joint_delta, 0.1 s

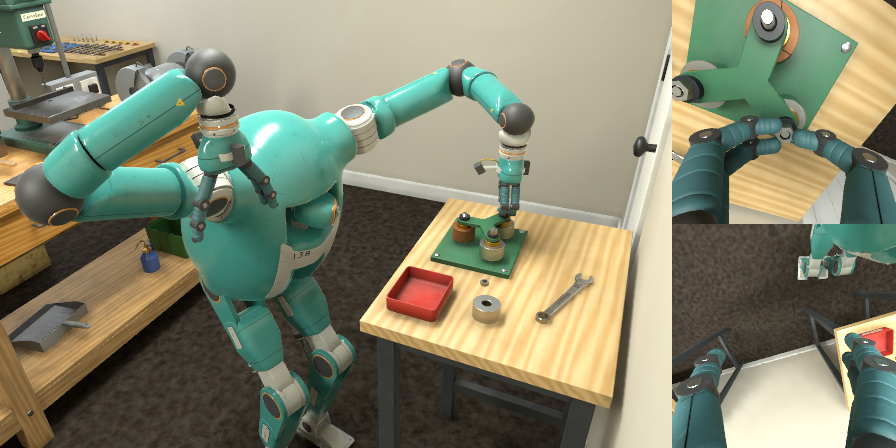R joints 168 103 -93 123 137 -115 -27, 280 -300 1161, 0 0 -100, 0 100 0, 126, tips 0 -75 146, 12 74 147, -12 74 147. L joints 110 98 -81 113 -75 86 166, 445 357 936, -2 0 -100, -59 80 1, 10, tips 0 17 129, 12 -10 131, -12 -10 131. Torso joints 401. Base. Camera 957 -749 1591, -61 62 -50, 73 68 -5

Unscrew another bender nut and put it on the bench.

R500499500500500500500500 L498499500498499499489490t500496499i500506497m500506497
